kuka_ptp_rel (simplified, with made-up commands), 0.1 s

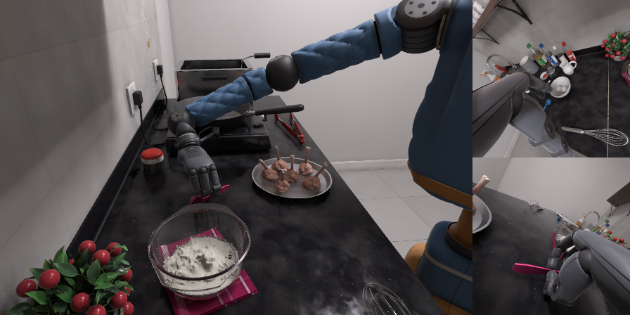R joints 45 60 -53 36 143 -82 -108, 457 -524 16, 14 36 -92, 45 81 38, 0, tips 17 35 107, 24 50 107, 6 44 66, -13 42 58. L joints 108 4 -78 83 67 -97 76, 520 -58 368, 0 0 -100, -100 0 0, 96, tips 17 13 122, 29 -106 123, 6 -107 125, -18 -107 121. Torso joints 447. Camera 852 -101 429, -67 -58 -46, -65 76 -1

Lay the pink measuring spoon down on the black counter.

R: GRIP(0.1)
